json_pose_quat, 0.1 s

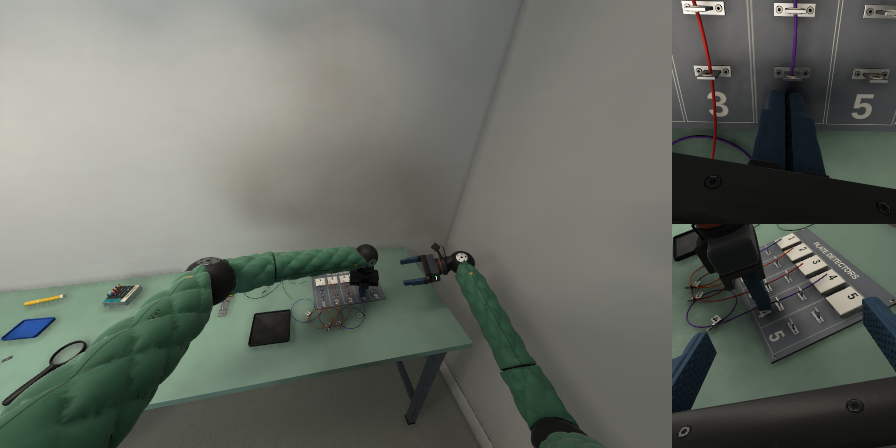R 772 -400 127, 28 90 -34, 95 -30 0, 110. L 778 -231 25, 4 0 -100, -19 -98 -1, 2. Base. Camera 154 -21 758, 84 -14 -52, -16 -99 0
{"right": {"position": [0.772, -0.400, 0.127], "rotation": [0.341, -0.659, -0.485, -0.462], "gripper": 0.110}, "left": {"position": [0.778, -0.231, 0.025], "rotation": [0.002, -0.995, 0.098, -0.022], "gripper": 0.002}, "base": [0.000, 0.000, 0.000]}

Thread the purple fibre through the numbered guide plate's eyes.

{"right": {"rotation": [0.341, -0.660, -0.485, -0.462]}, "left": {"position": [0.779, -0.232, 0.025], "rotation": [0.002, -0.995, 0.098, -0.023], "gripper": 0.012}}
